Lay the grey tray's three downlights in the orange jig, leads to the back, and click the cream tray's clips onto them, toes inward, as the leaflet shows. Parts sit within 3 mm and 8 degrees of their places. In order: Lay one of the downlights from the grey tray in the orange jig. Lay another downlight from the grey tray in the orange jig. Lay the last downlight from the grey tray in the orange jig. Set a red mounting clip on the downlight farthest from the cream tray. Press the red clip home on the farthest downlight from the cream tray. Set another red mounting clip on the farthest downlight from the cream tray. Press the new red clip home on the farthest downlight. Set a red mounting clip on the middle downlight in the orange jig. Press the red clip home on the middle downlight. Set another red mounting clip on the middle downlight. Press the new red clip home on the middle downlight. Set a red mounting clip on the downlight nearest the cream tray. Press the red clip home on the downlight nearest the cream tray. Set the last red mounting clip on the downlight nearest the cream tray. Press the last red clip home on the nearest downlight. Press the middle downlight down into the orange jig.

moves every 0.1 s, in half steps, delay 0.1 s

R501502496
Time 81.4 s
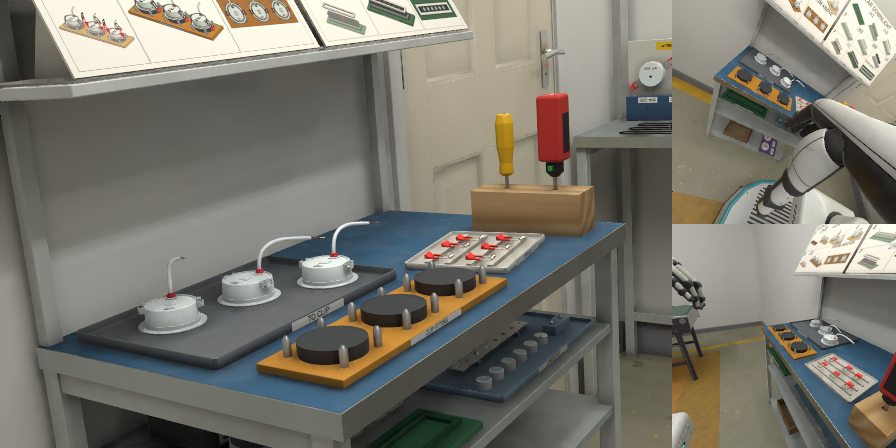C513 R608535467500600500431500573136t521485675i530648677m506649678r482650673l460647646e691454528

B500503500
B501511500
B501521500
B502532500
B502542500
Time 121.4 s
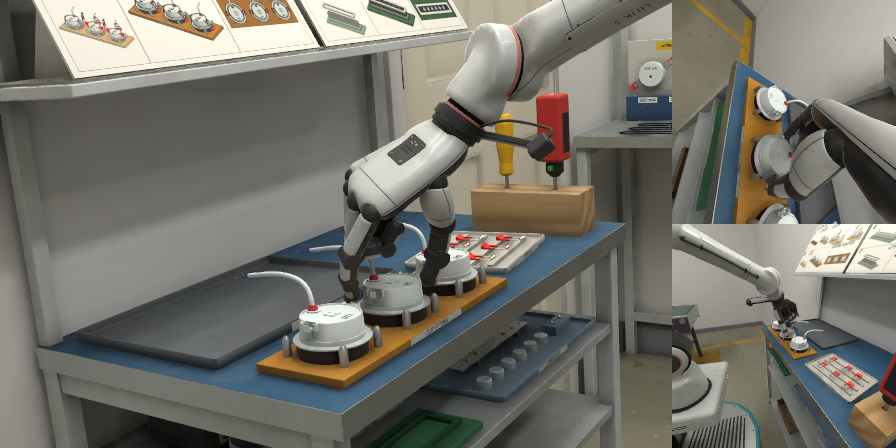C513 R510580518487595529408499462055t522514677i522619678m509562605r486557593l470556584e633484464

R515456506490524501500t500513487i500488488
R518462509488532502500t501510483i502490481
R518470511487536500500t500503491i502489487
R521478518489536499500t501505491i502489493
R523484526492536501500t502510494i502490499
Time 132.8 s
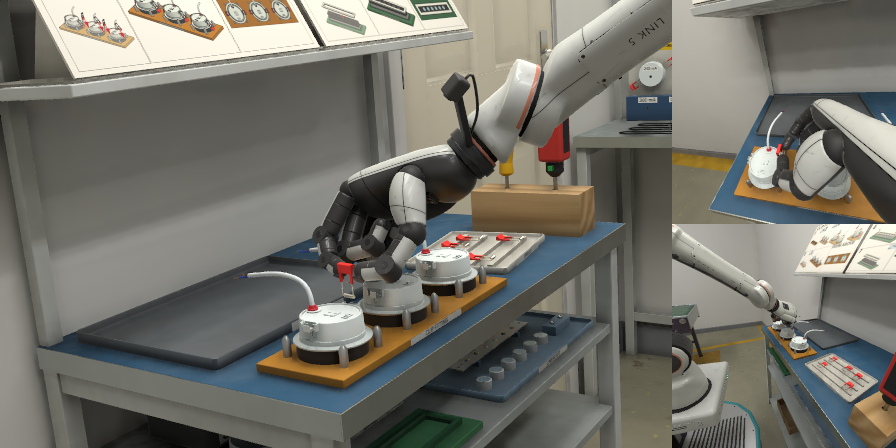C513 R497576500454575452428500569002t523549655i526581658m509563592r486560582l469559574e635484463

R505506496
R502506499m500500501
R502504499
R502504499
R504504499
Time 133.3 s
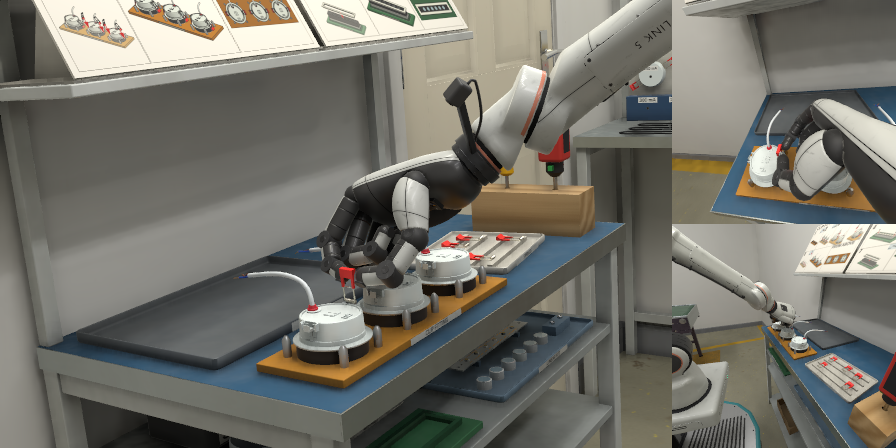C513 R497577500452574453430501571001t523549655i526581658m509562593r486560583l469558575e636484463

R502500499
Ri501495497
Rm500501499r500500499
Rl500500499
hold
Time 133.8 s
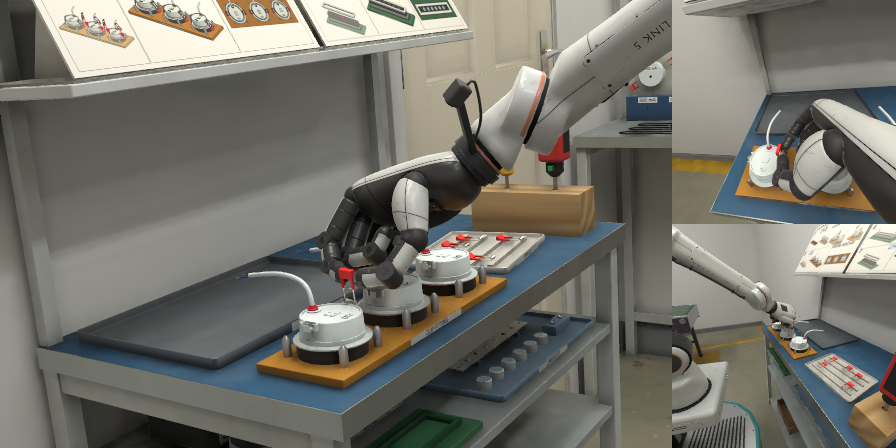C513 R497577500452574453430501571001t523548655i526580657m509563593r486560583l469558575e636484463

hold
Rm500500499
R504498499i500496498m500499500
R504494499r500500501l501500501
R506496498501502502500i501496498m500500501
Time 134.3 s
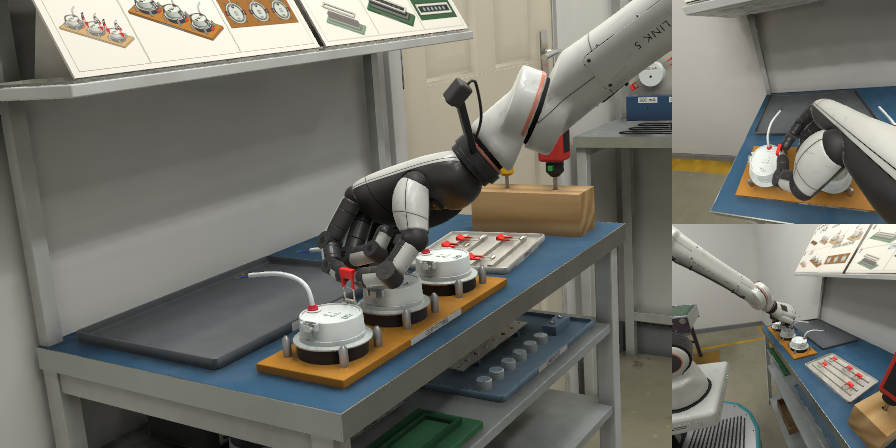C513 R497576500452574453430501571001t523548655i526580657m509563592r486560582l469558575e636484463

R506498500499502503500
R504502501
R502504499
R504504499
R504504499
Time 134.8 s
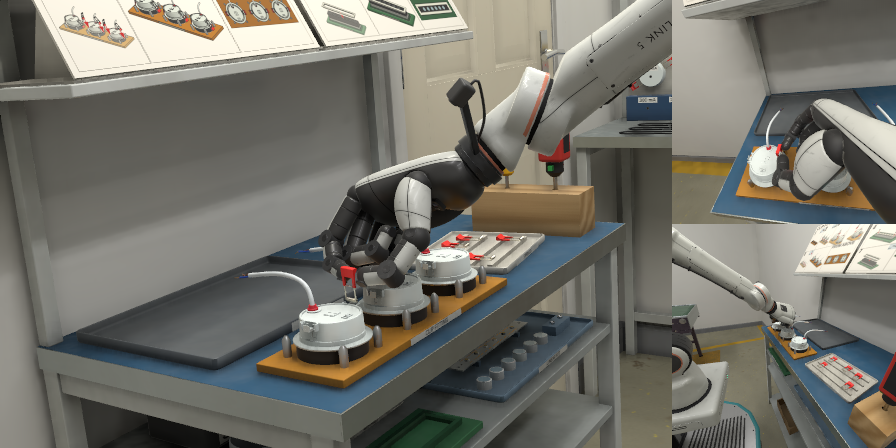C513 R498577500451573453431500572002t523548655i526580657m509563593r486560583l469558575e636484463

R504504499
R502504499
R502504499
R502504499
R504504499
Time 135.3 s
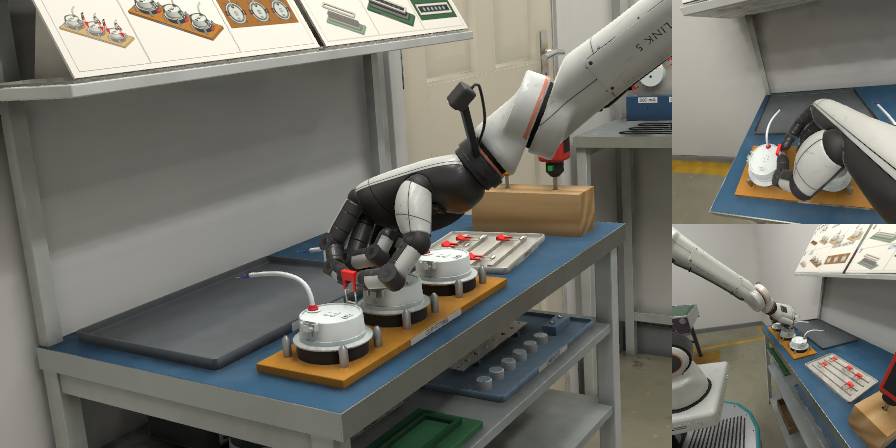C513 R498578500451573453431500572002t523548655i526580657m509563593r486560583l469558575e636484463

hold
R502502499
R501504497
hold
R504500499m500500501
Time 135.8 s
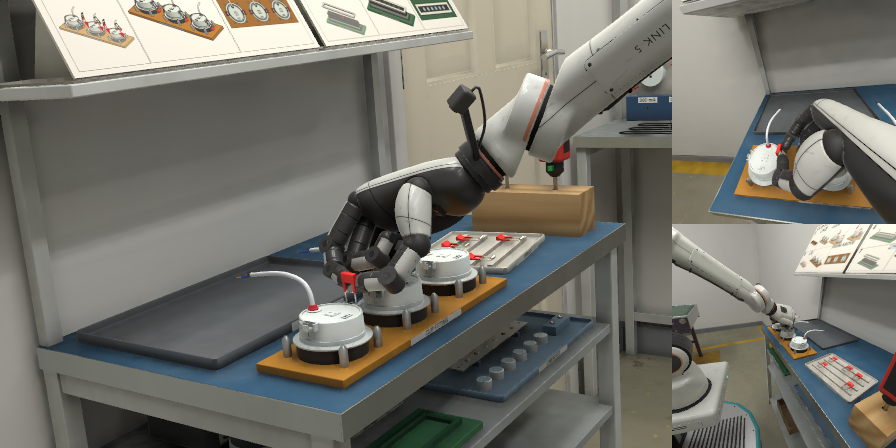C513 R498578500451573453431500572002t524548655i526580657m509563593r486560583l469558575e635484463

hold
Rm499500500
Rm500500499
hold
hold
R500500500
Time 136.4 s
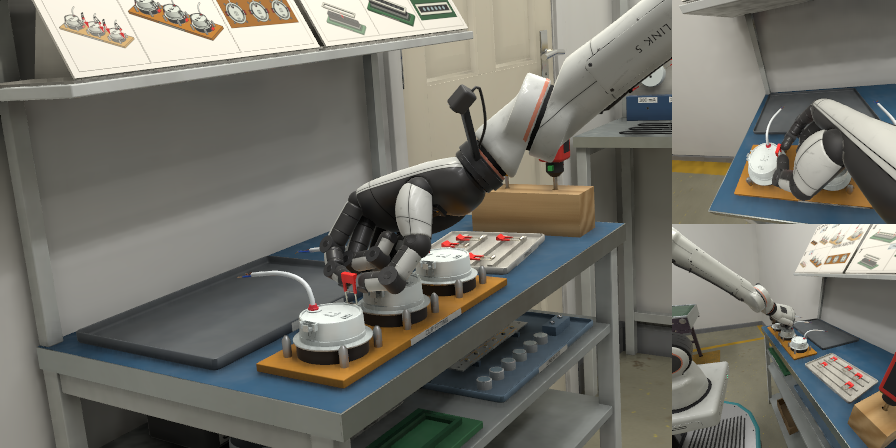C513 R498578500451573453431500572001t523549655i526580657m509563593r486560583l469558575e636484463

R497500503m500500501
R497500503
R497500503t500503499i500497499
Rt500501500i500499500m500500499
Rt500499500i500501500
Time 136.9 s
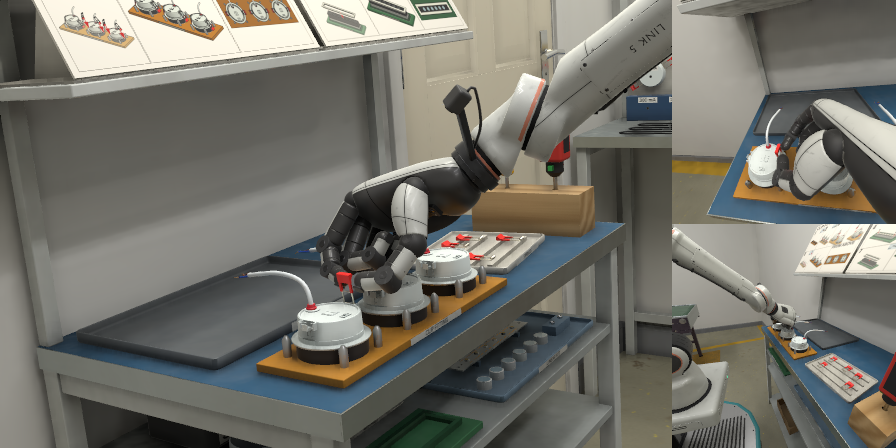C513 R497578501451573453431500572001t524549655i526580658m509563593r486560583l469558575e634484464

Rt500498500i500502500
Rt500497500i500503500
Rt500493500i499509499m500499506r500499503l500499502
Rt501495500m500500508
Rt501498500m499500509l501497505
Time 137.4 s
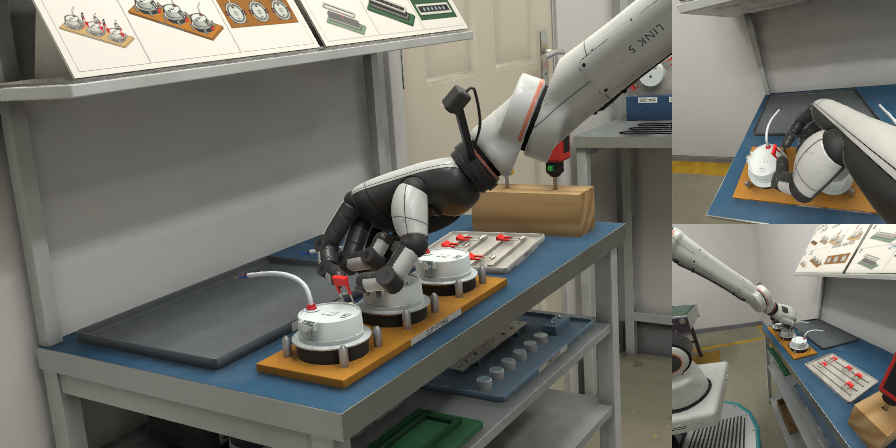C513 R497578501451573453431500572010t523543655i525587657m509562596r486559585l469557577e634484464

Rm499500506r500500503l502497505
Rt500501500m500500503
Rt500499500i499501500m500500502r500500503l501500503
R503500497505500496500m500500502r500500503
R501498496510498492500i500501500r500500503l500501502
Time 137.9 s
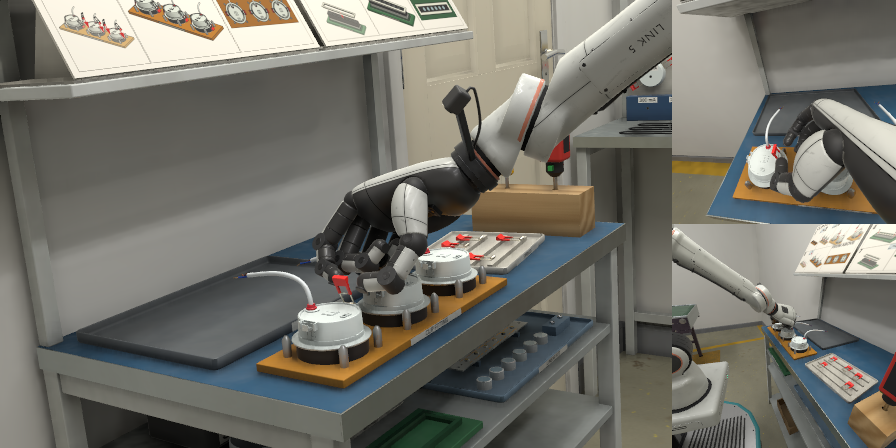C513 R497578501452574453431500572013t524542655i524591657m509562604r486559589l470554583e634484464

R498496494516498490500r500500503
R497498492519496487500r500499502l500501501
R497498492519496487500
R498496494517496488500r500499501
R499498492517496488500
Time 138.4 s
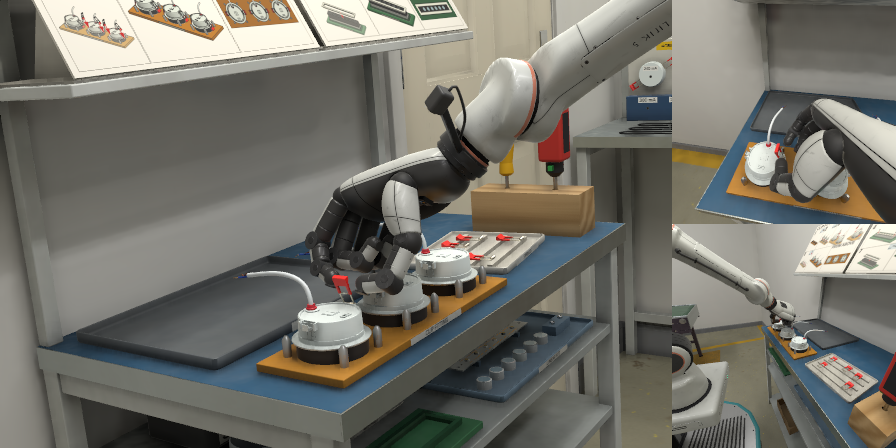C513 R496579500461585464428497570014t524541655i525592657m509562605r486558593l470556584e636484464

R497498492517496488500
R497498491517496488500
R497500491519496487500
R499500490520496485500
R497502491521496482500
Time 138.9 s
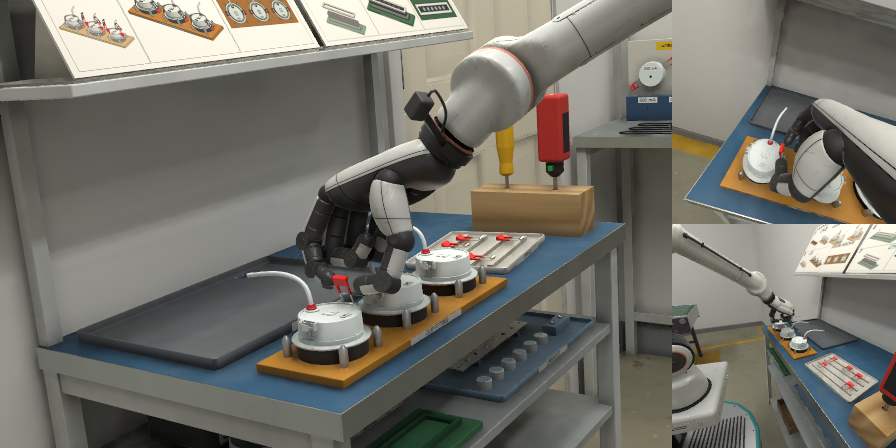C513 R496579500473594477425495566014t524541655i525592657m509562605r486557594l470556585e635484466

R497502491523494482500
R497502491524494483500
R497502492518496485500
R499504496509498490500
R501502497503498497500
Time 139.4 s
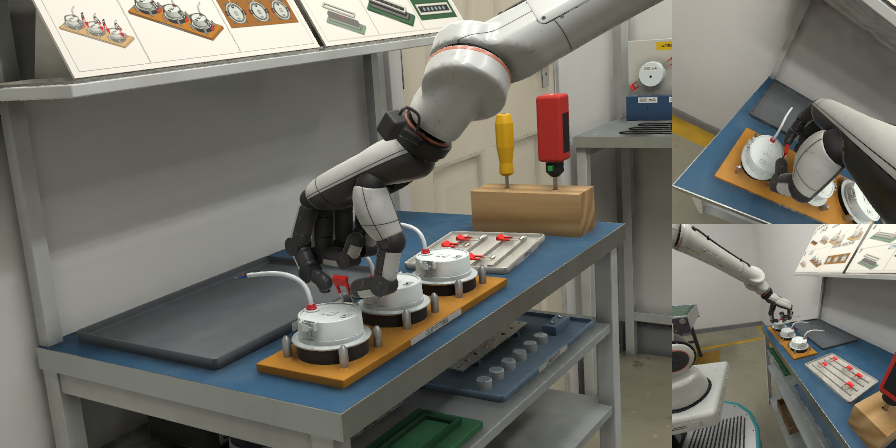C513 R495579499488599494422495563014t524541655i525592657m509562605r486557594l470556585e631483468

hold
hold
hold
R504498499500502500500
R503494497500504500500
R503490497500506500500
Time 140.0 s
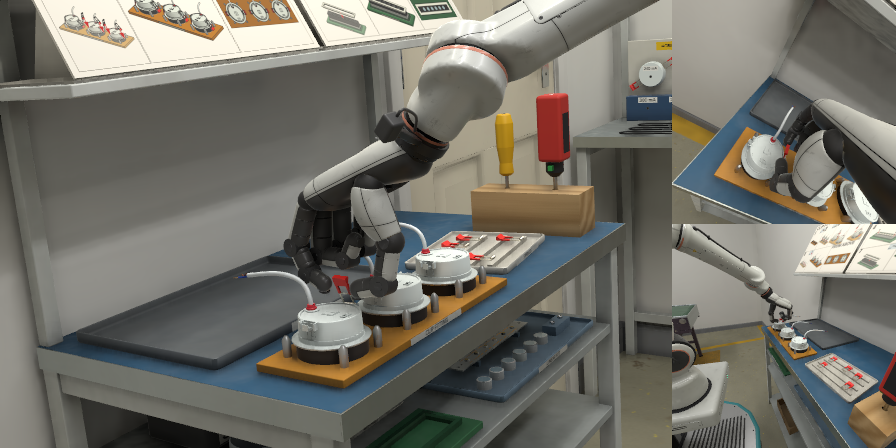C513 R495579499489599495422495562014t524541655i525592657m509562605r486557594l470556585e630483469

R503492497500506500500
R503496497
hold
hold
Rt500503500i500497500
Rt500505500i500495500
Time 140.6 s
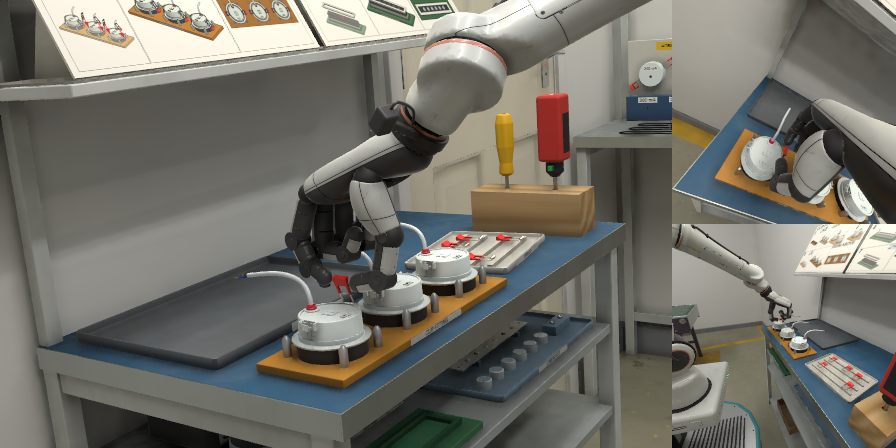C513 R496578499489599495424495565014t524541655i525592657m509562605r486557594l470556585e630483469

Ri500495500
Rt500503500i501495500
Rt500502500i501494500
Rt500502500i501494500
Rt500499499i500499499
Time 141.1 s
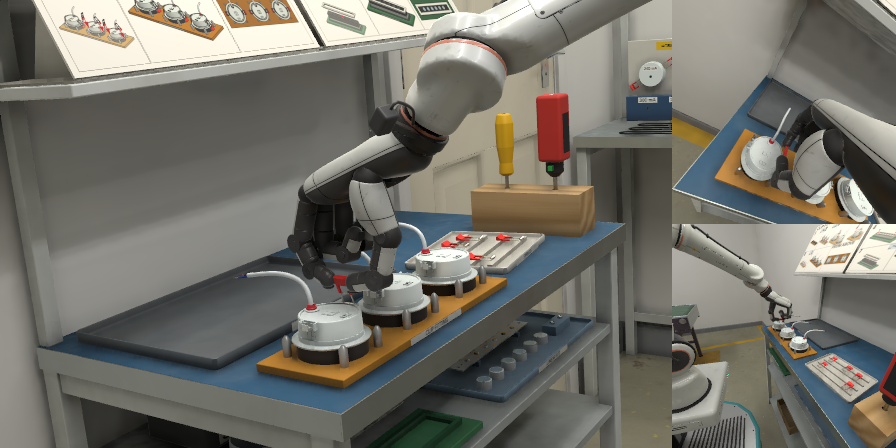C513 R496578499489599495424495565005t524547655i526585657m509562605r486557594l470556585e630483469

Rm500500499r500500499l500500499
Rm500500498r500500498l500500498
Rt500502500i500498500
Rm500500498
R504500501r500500499
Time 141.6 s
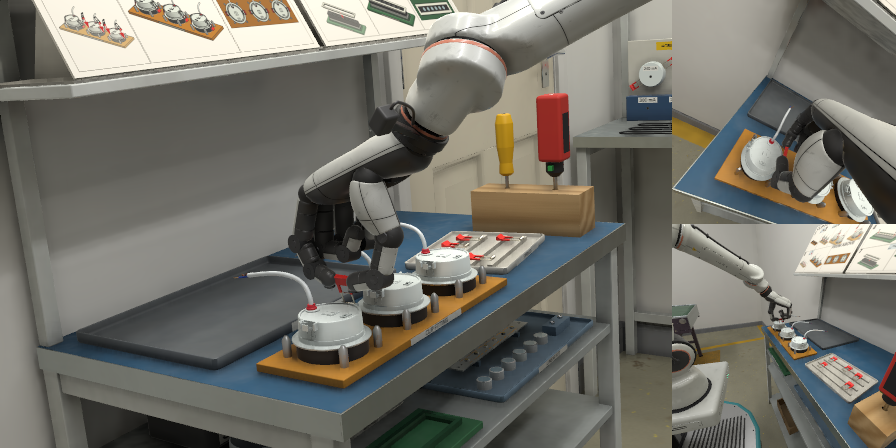C513 R496578499489599495424495565006t524546654i526584657m509562603r486557592l469556583e630483469

R511498507l501500499
R516498516
R520500521
R520504521
R519510519
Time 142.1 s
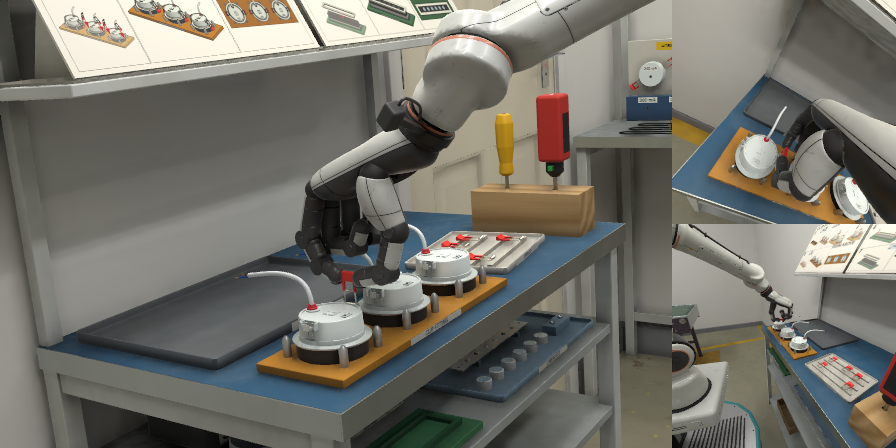C513 R498577502489599495424495565005t524546655i526584657m509562602r486557591l470556582e632483468

R519514519
R516518516
R515518512t500501499i500499499
R508512506t500501500i500499500
Rt500499500i500501500
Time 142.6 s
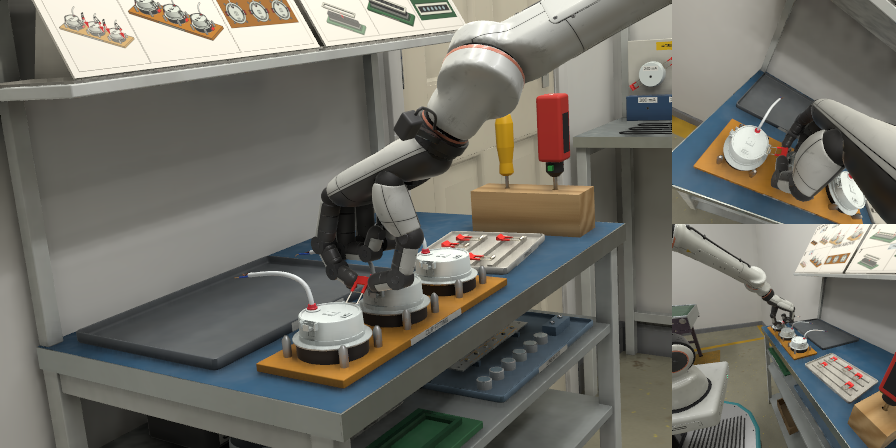C513 R502581507489599495424495565005t524546655i526584657m509562602r486557591l470556582e634484467

Rt500498500i500502500
Rt500498500i500502500
Rt500497500i499503500
Ri499505500m500500501r500500501l500500501
Rt500499500m500500502r500500502l500500502
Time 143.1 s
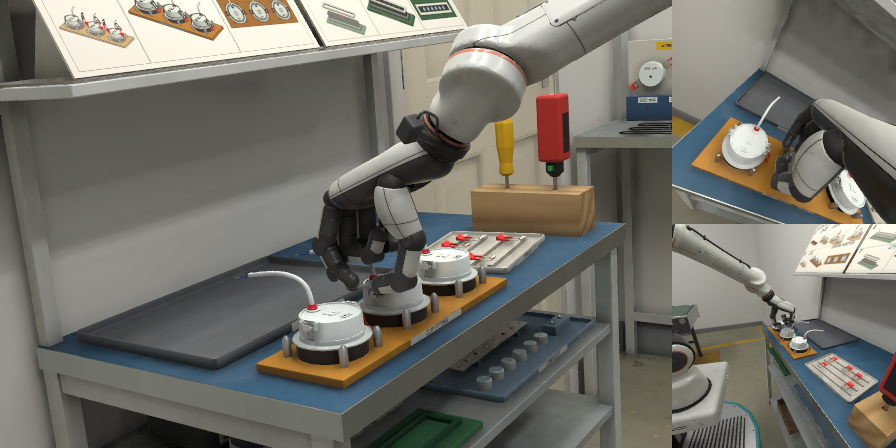C513 R502581507489599495424495565009t524544655i525586657m509562602r486557591l470556582e634484467

Rt501501500m500500503r500500502
Rt500501500r500500502
Rt500501500i500499499l500500501
Ri500499499
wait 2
R502502489506502498500
R502502476513502496500
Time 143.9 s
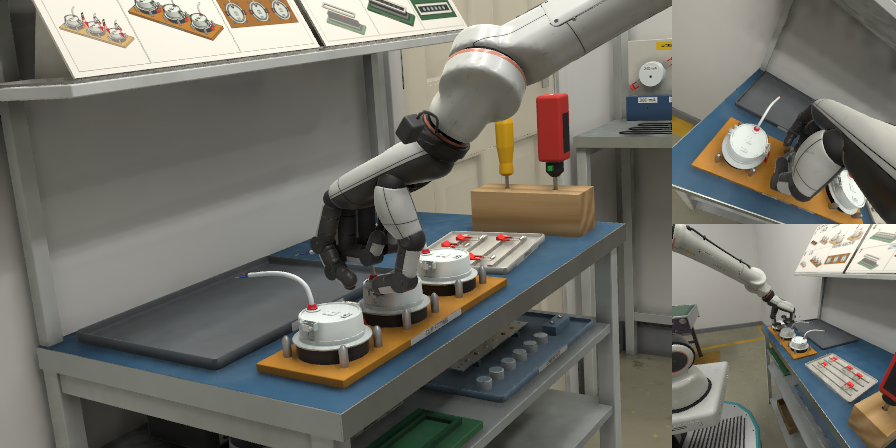C513 R502581507489599495424495565011t524544655i525590656m509562605r486557594l470555585e634484467

R501500466520502491500
R500500462522504490500
R499502466519504494500
R501508477513502496500
R502510489
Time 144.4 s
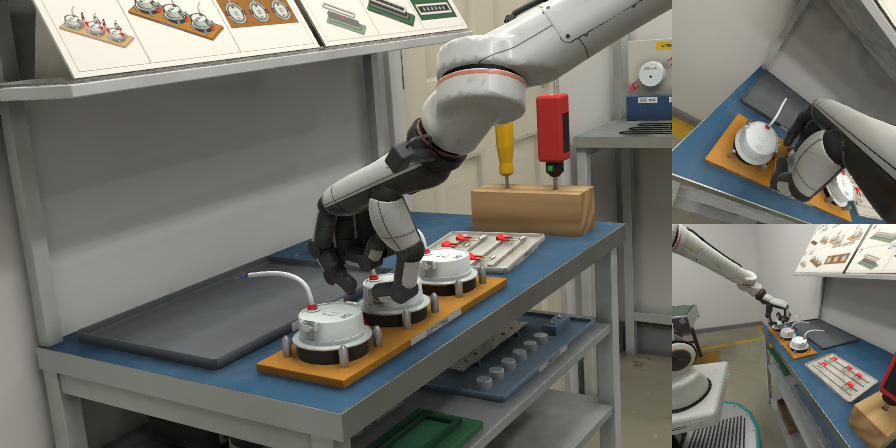C513 R502581500495599512426488566011t524544655i525590656m509562605r486557594l470555585e632483469

R503510497
R504510499500500500500
R504510499
R504508499
hold
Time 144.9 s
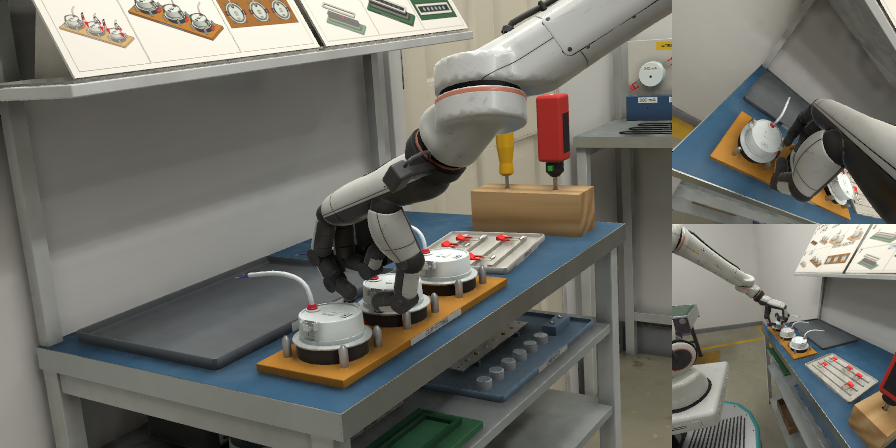C513 R502583499496599515426487566011t524544655i525590656m509562605r486557594l470555585e630483470

Ri500500501
hold
hold
R503506497
hold
R501504497i499500502
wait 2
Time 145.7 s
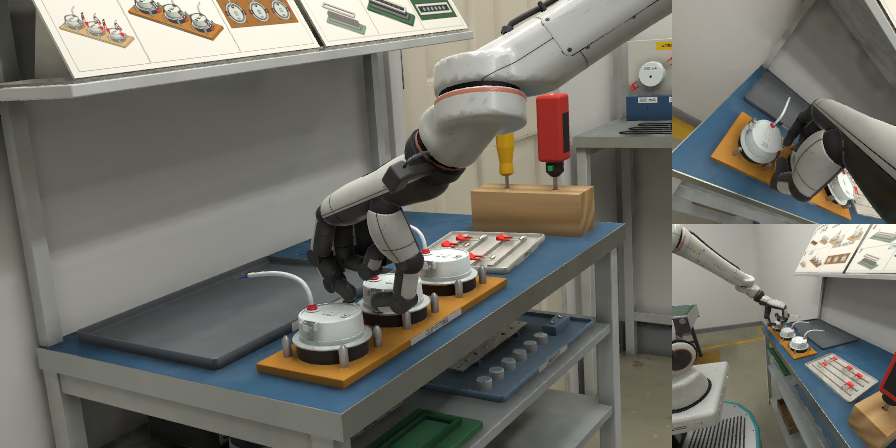C513 R502583499496599515426487566010t524544655i525589656m509562605r486557594l470555585e630483470

hold
R504498499
R504488499499498498500t500498500i499502501
R508476506501494497500i499502500
R512470517501488496500t500499500i500501499
R521474531499478492500
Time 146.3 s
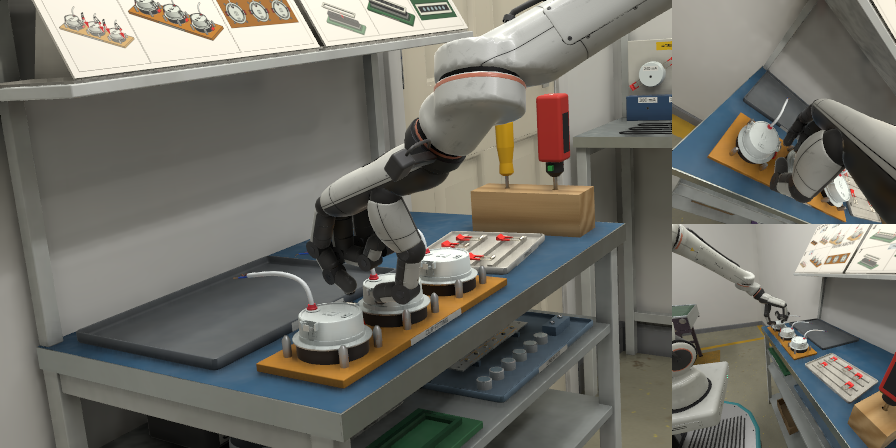C513 R503579500497599515424488564013t524542655i524591658m509562605r486557594l470555585e632483469

R527480542498470488500i500500499
R528484545499468490500
R525484544499468492500
R527486544499470492500
R527488544499472492500
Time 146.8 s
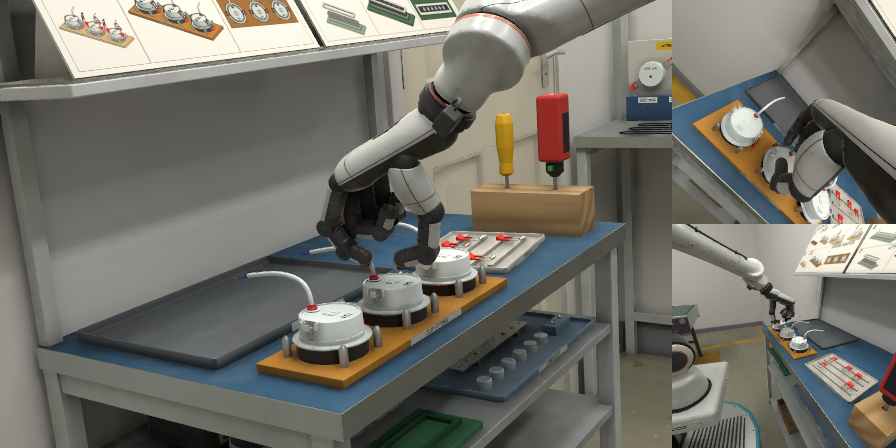C513 R509574511502599513408497540013t524542655i524591656m509562605r486557594l470555585e638484466

R527488542497472492500
R527488544498472494500
R529490547498472494500
R531492549498470494500
R535492554498466494500
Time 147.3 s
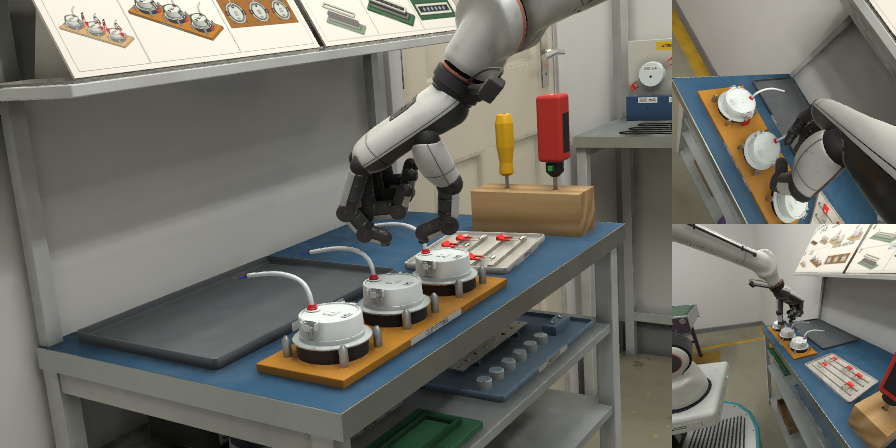C513 R517571524505599512401504511013t524542655i524591656m509562605r486557594l470555585e635484462

R537492559499466496500
R538492563497464499500
R541496566497462499500
R542500568497462497500
R540508569497464497500
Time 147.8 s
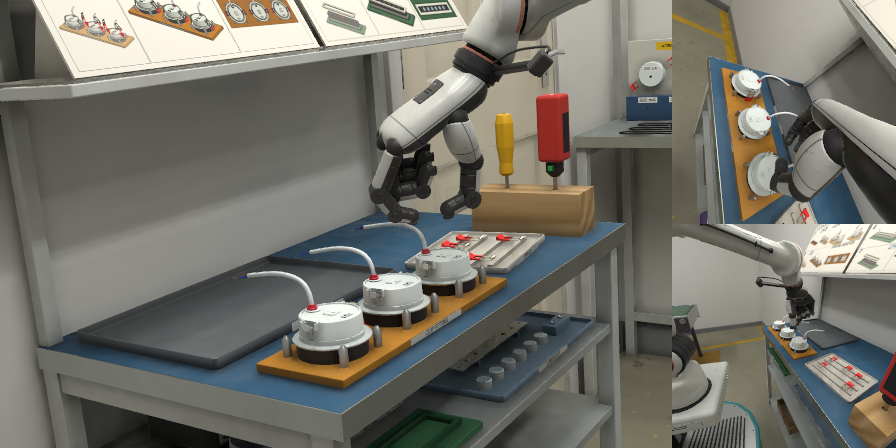C513 R526568539501599511402503480013t524542655i524591656m509562605r486557594l470555585e628483466

R538516568497462499500
R535524566496462499500
R534530569496462499500
R532538569496462499500
R529546566496462501500
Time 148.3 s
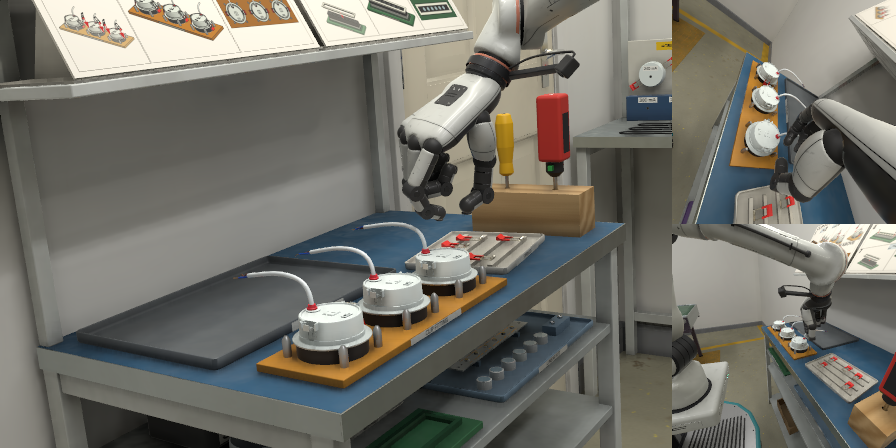C513 R534573558495600507415500447013t524542655i524591656m509562605r486557594l470555585e616485483

R526552565496462501500
R523554562497464503500
R519552555499468503500
R514542542498476501500
R510528524500484500500
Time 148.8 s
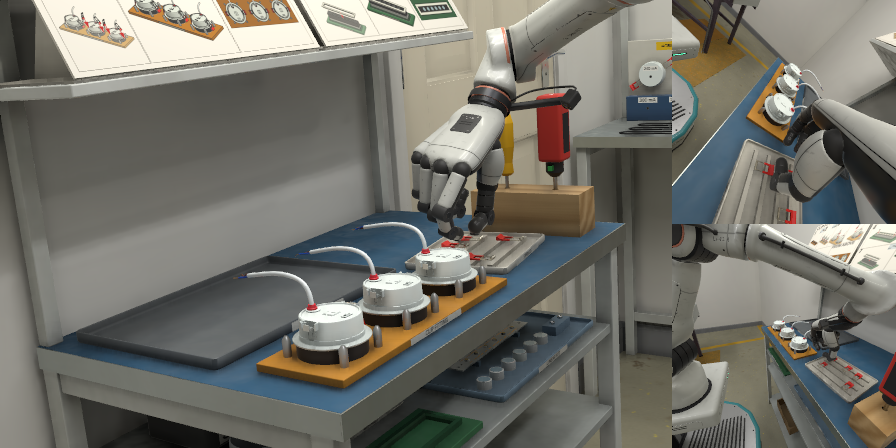C513 R539585574488599502437494423013t524542655i524591656m509562605r486557594l470555585e607493507

R505514509
hold
R501502497
hold
hold
R506504500497500497500
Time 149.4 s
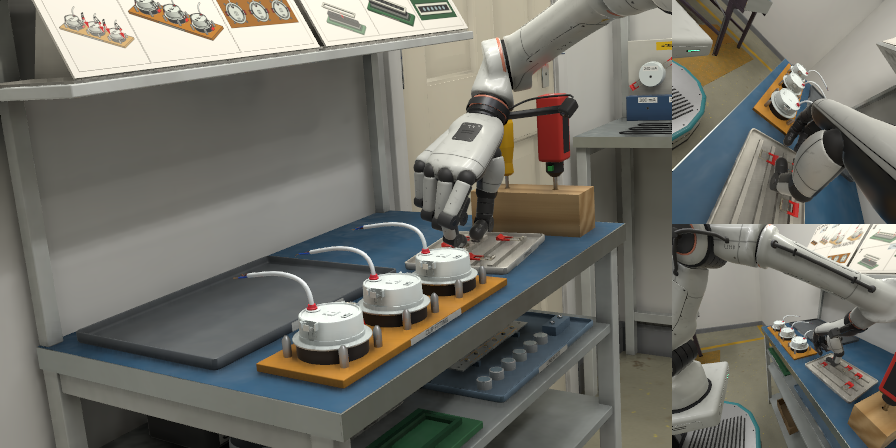C513 R540587577488599501440494420013t524542655i524591656m509562605r486557594l470555585e605496512

R509510501495498491500
R511518502492498490500
R511520502492498490500
R509520501495500491500
R504520499
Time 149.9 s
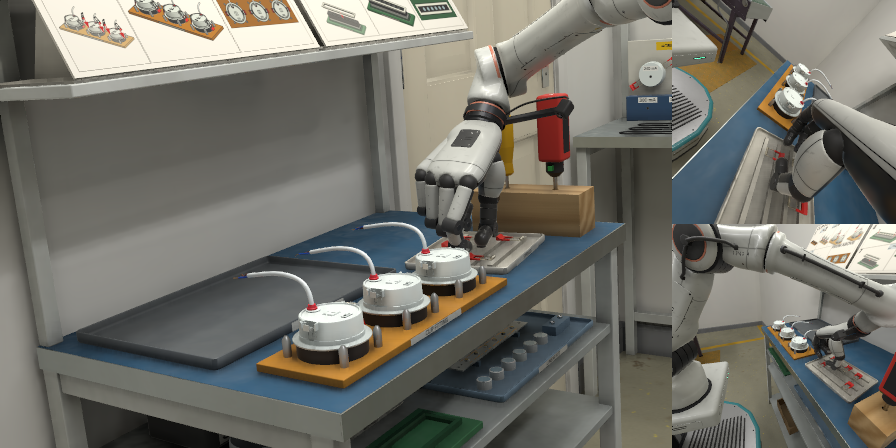C513 R543590577495600496441494419013t524542655i524591656m509562605r486557594l470555585e604499517

R501516497
R501512497
hold
hold
R501502497
Rt500502500i500497500
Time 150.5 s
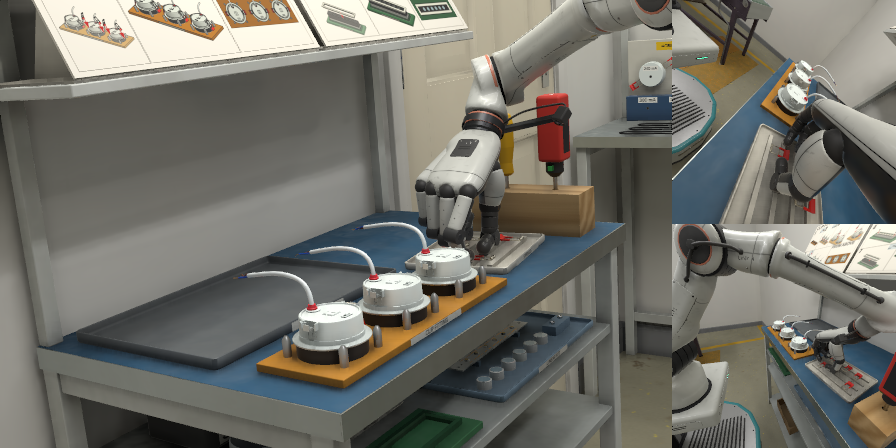C513 R543593577497600496441495420013t524542654i524591656m509562605r486557594l470555585e603500518

Rt500504500i501495500
hold
Rt500503500i501495500
Ri500495500
Rt500502500i500495500
Rt500503500i500495500
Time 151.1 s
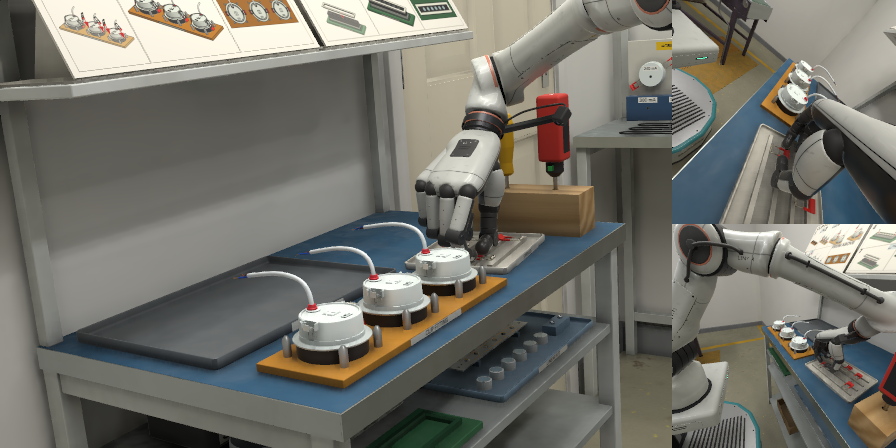C513 R543593577497600495441495420005t524547654i526584657m509562605r486557594l470555585e603500518

Rt500503500i501495500
Rt500500499i500498499r500500499
R502500499t501503498i501497497m500500496r500500496l501501497
R501492497t501505497i501495496l501501496
R497478492504502499500t501506498m500500495r500500496
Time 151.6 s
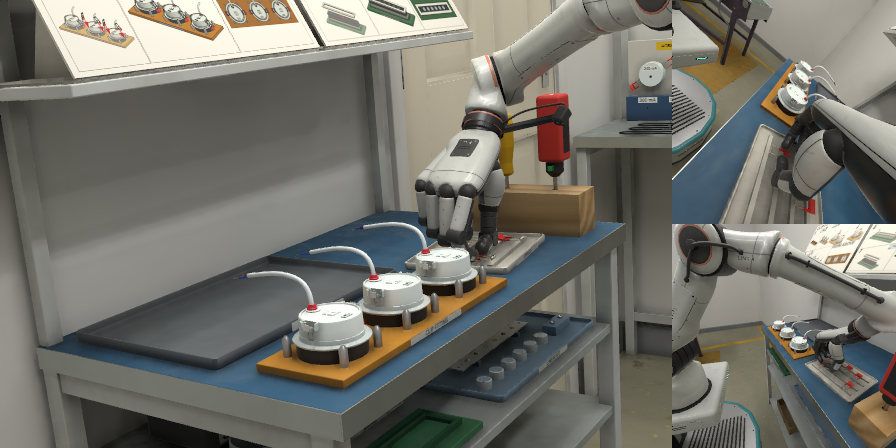C513 R543593577497600495441494420003t524547654i526582657m509562604r486557592l470556584e603500518

R488466483509508497500t500507498i501494498m500500495r500500496l501501496
R478458472515514495500r500500496
R471446463521520493500t500508497i501493497m500500496r500501496l500501497
R464438457525524492500m500500496r499501496l500500497
R461434454527526493500m500500496r499501496l500501497
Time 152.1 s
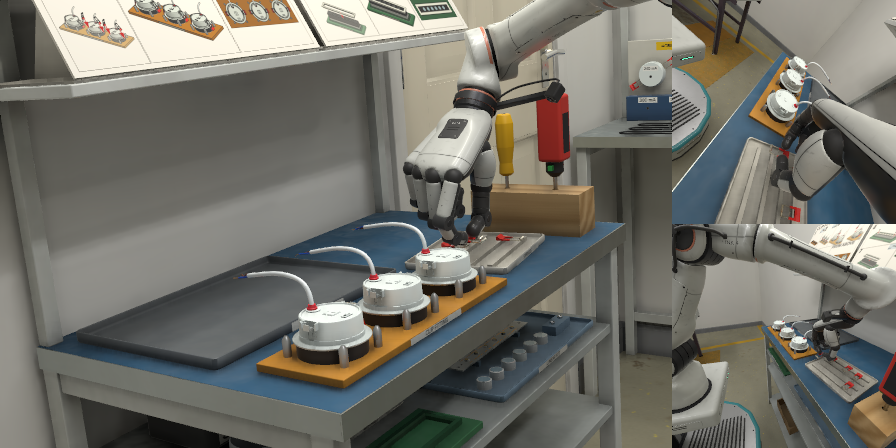C513 R539584573502600506433505426003t525547655i526582657m509562597r486557586l470557578e605493506

R461436452530526494500m500500496r499501496l500501497
R462442450530524496500m500501496l500501497
R461446448528524497500
R460456444528524497500m500502498r500502499
R459462440528524497500
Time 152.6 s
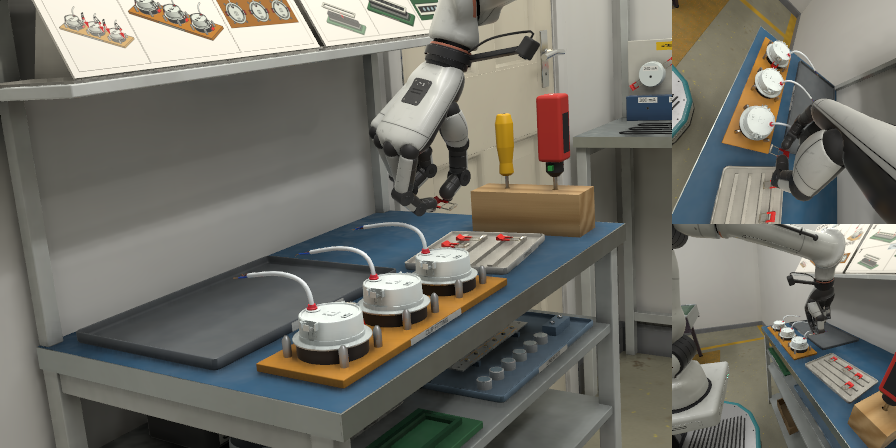C513 R529568562514595530419528448003t524547655i526582657m509563590r486558580l469559573e612485484

R459470436528522497500
R461474433528522497500i501493497r500502499
R459482429528522497500
R458488426531522498500
R455492424531520498500
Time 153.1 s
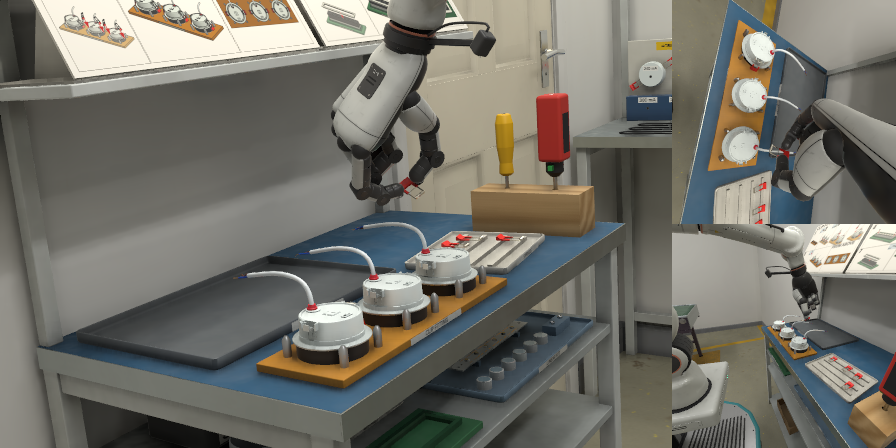C513 R517559544529581551412544481004t524547655i526582657m509564589r486561579l469559572e619483472

R457498424531520498500
R459504423531520498500
R461506422532520500500
R462508424532520502500
R463510428533520504500
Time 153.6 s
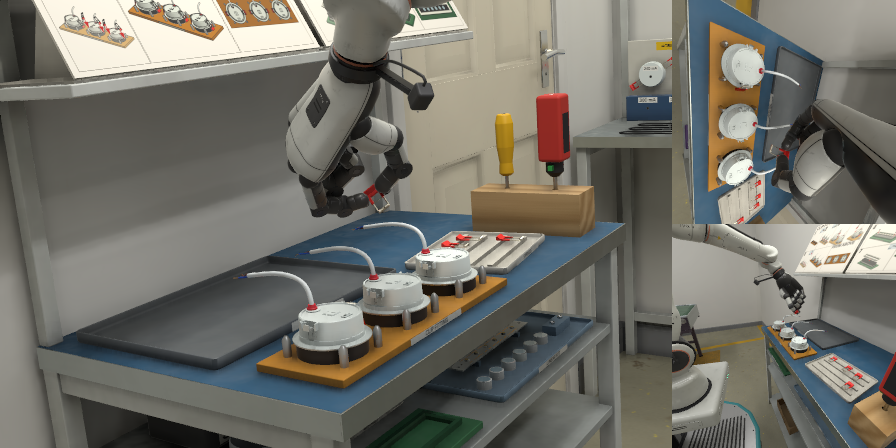C513 R506557527541564565412547509004t524547655i526582657m509564589r486561579l469559572e612484471

R464514432531520504500
R467520433531520504500
R471522438532518506500
R474524441532518508500
R477528444533518510500
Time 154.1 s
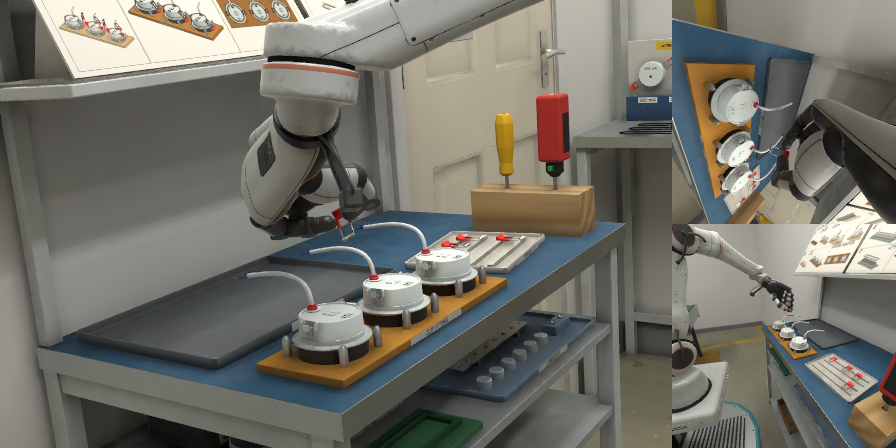C513 R496559509550546573414534537004t524547655i526582657m509564589r486561579l469559572e594488465

R478532448534518512500
R479532450532516513500
R481532451532514513500
R483532455532514513500
R485532461528512509500
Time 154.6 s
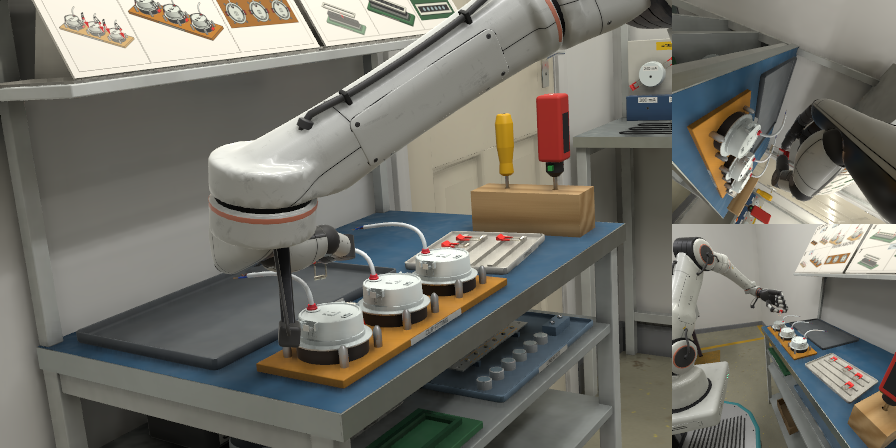C513 R489565495556531577418508556004t524547655i526582657m509564589r486561579l469559572e575499455

R489532474519510506500
R497534486511506502500
R502522499
R503508501502502499500
hold
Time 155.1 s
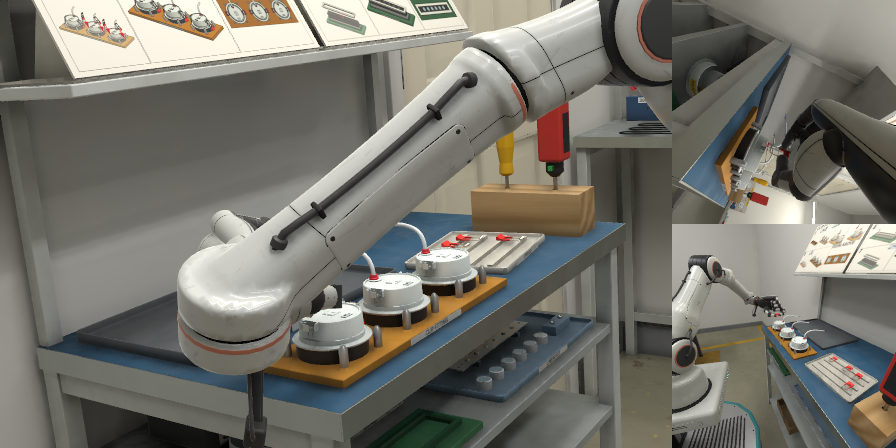C513 R486572488559523578421494562004t524547655i526582657m509564589r486561579l469559572e565509448

R504502501
hold
R504502501501500502500
R504504501501500504500
R504506501
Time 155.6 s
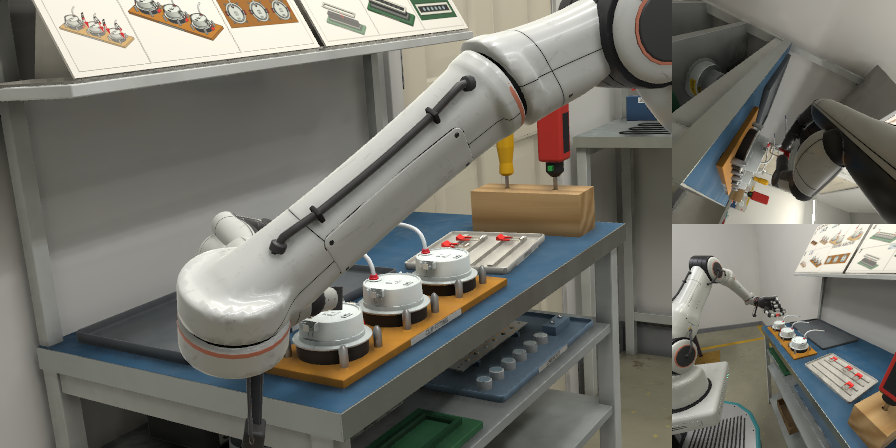C513 R486573488559523577422493562004t524547655i526582657m509564589r486561579l469559572e565509448

R503508501501500502500
R503508501
R504506501
R504504499
R502504499
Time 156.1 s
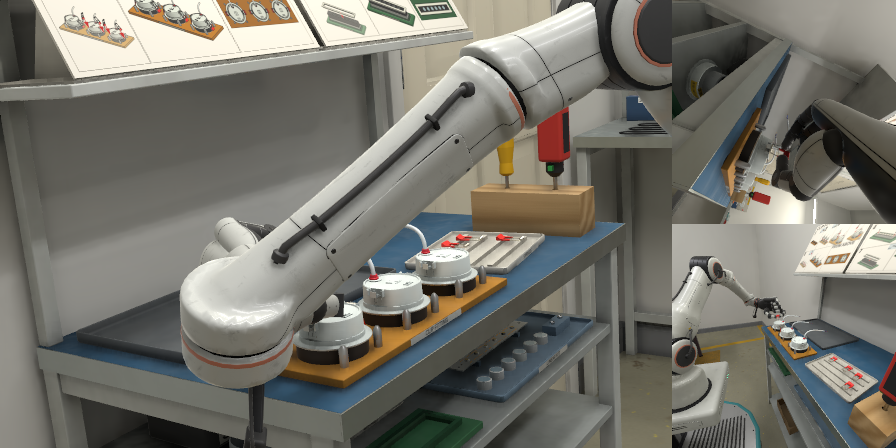C513 R487574489559523577422492562004t524547655i526582657m509564589r486561579l469559572e564510448

R502504499
R504504501
R504504501
R502504499
hold
